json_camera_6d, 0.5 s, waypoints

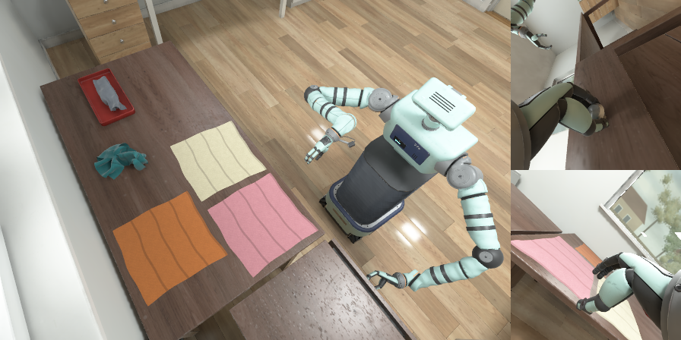R 248 -45 1208, -36 68 63, -73 22 -65, 52, tips 13 7 105, 18 72 105, 3 72 105. L 489 502 1208, -81 58 -11, 59 81 -5, 17, tips 13 -25 104, 18 -57 105, 3 -53 105. Base. Camera 1965, 5 -49 -87
{"right": {"position": [0.248, -0.045, 1.208], "rotation": [0.580, 0.697, -0.422, -0.730, 0.215, -0.648], "gripper": 0.052, "thumb": [0.013, 0.007, 0.105], "index": [0.018, 0.072, 0.105], "middle": [0.003, 0.072, 0.105]}, "left": {"position": [0.489, 0.502, 1.208], "rotation": [-0.064, 0.102, 0.993, 0.586, 0.809, -0.045], "gripper": 0.017, "thumb": [0.013, -0.025, 0.104], "index": [0.018, -0.057, 0.105], "middle": [0.003, -0.053, 0.105]}, "base": [0.000, 0.000, 0.000]}

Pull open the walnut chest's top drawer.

{"right": {"position": [0.249, -0.046, 1.208], "rotation": [0.580, 0.696, -0.423, -0.730, 0.213, -0.649], "gripper": 0.052, "thumb": [0.013, 0.007, 0.105], "index": [0.017, 0.072, 0.105], "middle": [0.003, 0.072, 0.105]}, "left": {"position": [0.618, 0.426, 1.257], "rotation": [-0.060, 0.103, 0.993, 0.581, 0.812, -0.049], "gripper": 0.002, "thumb": [0.016, -0.055, 0.090], "index": [0.017, -0.039, 0.099], "middle": [0.004, -0.043, 0.100]}, "base": [0.000, 0.000, -0.001]}
